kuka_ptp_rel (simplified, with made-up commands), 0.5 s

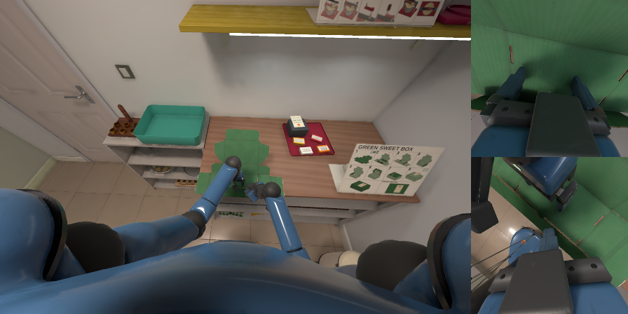R joints -17 -12 107 18 -72 -34, 413 -44 924, 29 39 -87, 77 -64 -3, 0. L joints -24 15 74 0 -88 23, 484 35 875, 0 0 -100, -1 -100 0, 94. Torso joints 821. Base. Camera 97 4 1735, 55 3 -83, 5 -100 0

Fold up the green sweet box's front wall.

R: PTP_REL {A1 -0.09, A2 -0.36, A3 0.18, A4 0.07, A5 0.23, A6 -0.06}
R: GRIP(0.3)
L: PTP_REL {A1 -0.04, A2 -0.09, A3 0.20, A4 -0.02, A5 -0.08, A6 0.04}
L: GRIP(93.8)
